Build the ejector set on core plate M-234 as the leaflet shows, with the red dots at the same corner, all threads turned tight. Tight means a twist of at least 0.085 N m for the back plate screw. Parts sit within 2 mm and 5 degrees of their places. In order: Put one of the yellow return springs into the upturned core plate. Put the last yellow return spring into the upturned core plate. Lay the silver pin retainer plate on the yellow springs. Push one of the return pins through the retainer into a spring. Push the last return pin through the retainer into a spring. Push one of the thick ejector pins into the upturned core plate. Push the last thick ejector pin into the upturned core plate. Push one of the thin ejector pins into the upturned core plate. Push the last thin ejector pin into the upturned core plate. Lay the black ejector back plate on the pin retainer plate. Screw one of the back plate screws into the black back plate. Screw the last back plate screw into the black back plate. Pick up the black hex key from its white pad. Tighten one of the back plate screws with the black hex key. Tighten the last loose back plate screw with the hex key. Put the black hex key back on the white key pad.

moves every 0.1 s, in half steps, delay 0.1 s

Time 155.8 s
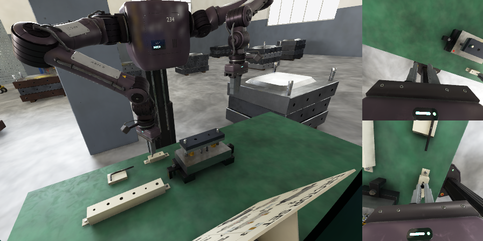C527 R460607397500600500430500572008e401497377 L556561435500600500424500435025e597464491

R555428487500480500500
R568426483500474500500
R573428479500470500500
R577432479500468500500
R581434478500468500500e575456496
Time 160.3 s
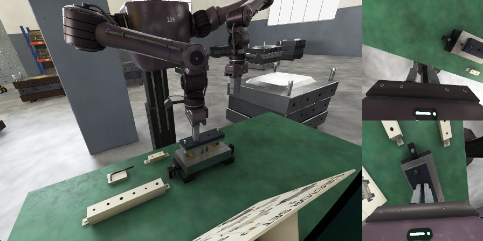C527 R506586384500600500492500600008e438490374 L556561435500600500424500435025e597464491

R496498501500604500500e508496500
R496498501500606500500e506498501
R496498501500606500500
R496498503500606500500e506504501
R496498503500604502500e504498501
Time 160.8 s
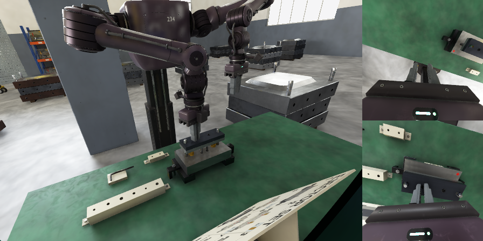C527 R506586384500600500580500560008e438491374 L556561435500600500424500435025e597464491

R496498503500604500500e506494501
R496498503500606500500
R496498503500606500500e506498501
R496498503500606500500
R496498503500606500500e506496501
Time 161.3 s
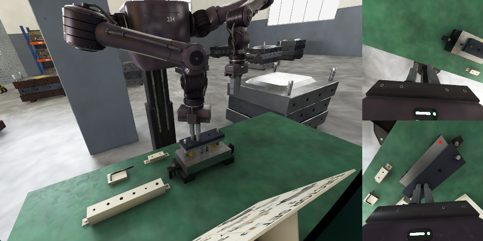C527 R506586384500600500594500465008e438490374 L556561435500600500424500435025e597464491

R498498502500606500500
R498498502500606500500e506500501
R498498502500606500500e504498501
R498498502500606500500e504496501
R498498500500606498500e502500500
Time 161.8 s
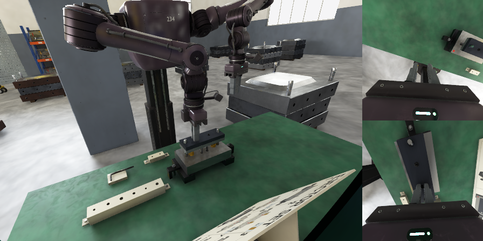C527 R506586384499600500519500402008e439490374 L556560435500600500424500435025e597464491

R498498500500606498500e496506499
R498498500500606498500e502502500
R498498500500606500500
R498498500500606500500e496518501
R498498500500598498500
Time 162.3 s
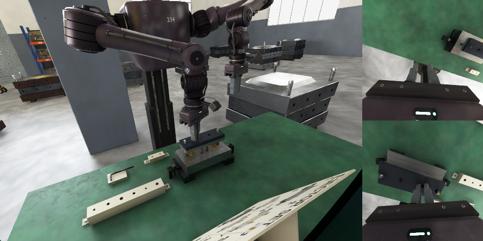C527 R506586384500600500427500432008e438491374 L556561435500600500424500435025e597464491

R498498500500560500500
R498498500500520500500
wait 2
R498498500500500500510
R498498500500500500509
hold
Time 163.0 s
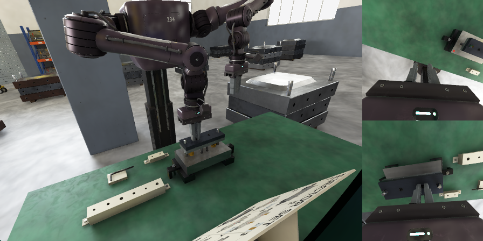C527 R506586384500600500407500463008e437494374 L556561435500600500424500435025e597464491

hold
hold
hold
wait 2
R496500501500456498500
R496500501500410498500e504478499
